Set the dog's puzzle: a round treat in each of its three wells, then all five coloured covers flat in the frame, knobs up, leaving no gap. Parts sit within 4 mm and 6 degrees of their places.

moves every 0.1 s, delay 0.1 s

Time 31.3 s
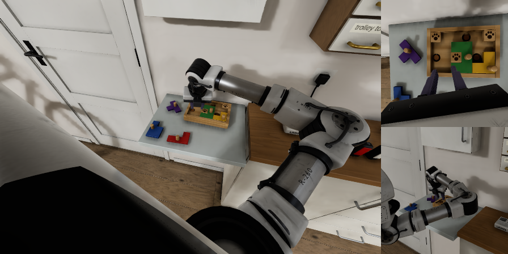C548 R505610378502592538600500495032e577561302

R450504485501492500500
R450504485501493501500
R450505485501493501500
R450506485501492500500
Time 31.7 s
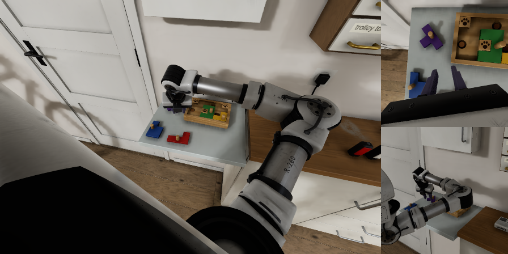C548 R484611371497592540600500506032e568560311

R450507485501492500500
R450509485501493501500
R457511488501494501500
R468513491500494500500
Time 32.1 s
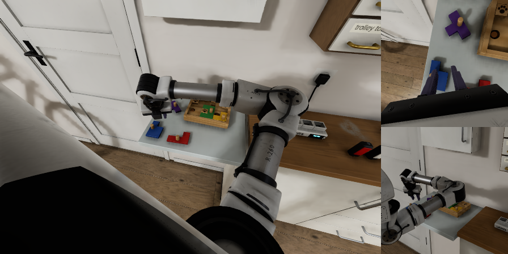C548 R463614365493591541599500517032e555560321

R481510494500496500500
R492505497
hold
hold
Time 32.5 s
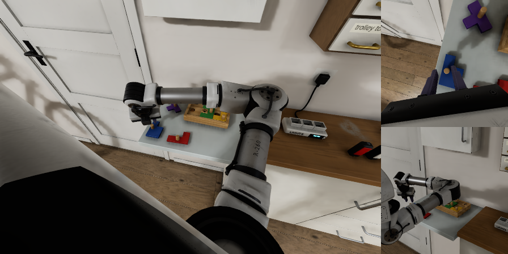C548 R453618362491591540598500522032e549561325

R501507502
R502515503
R502518502
R502516501500500501491
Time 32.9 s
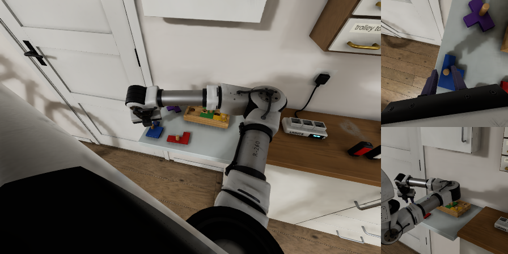C548 R454622363490591540598500522032e549563325

R501511500
R501507500
R500503500
hold
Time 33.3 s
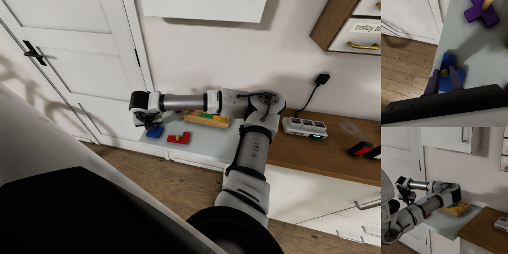C548 R454626363490591540598501522023e550566325

R500500500500500500477
hold
hold
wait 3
R504487502
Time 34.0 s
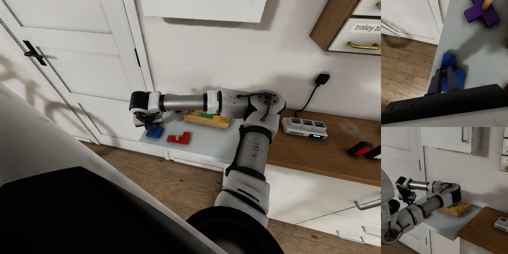C548 R454626363490591540598501522015e550566325

R510475506
R521471512500501499500
R530474517
R537479521500501500500
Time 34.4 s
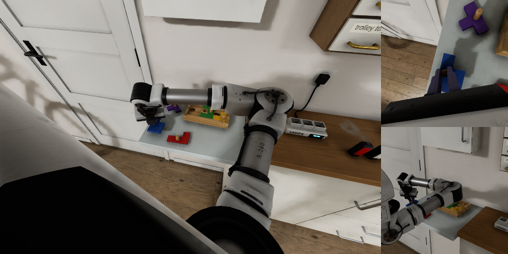C548 R459619365490591541598501522015e553562323

R540483523500501500500
R541486524500501500500
R541488524
R541491524500501500500
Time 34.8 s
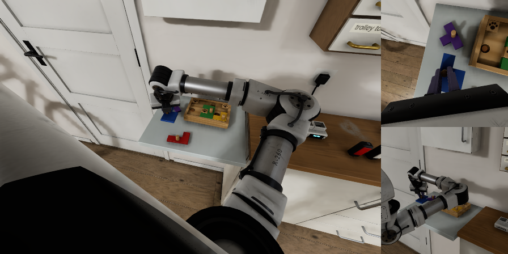C548 R474611375491591540598501520015e563560315

R542494524e518507486
R542497524501502499500
R540499523
R531504519
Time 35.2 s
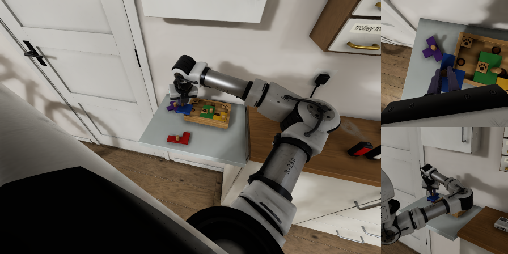C548 R492608385492591541598501519015e571562309

R522507513
R511506506
R504502502
hold
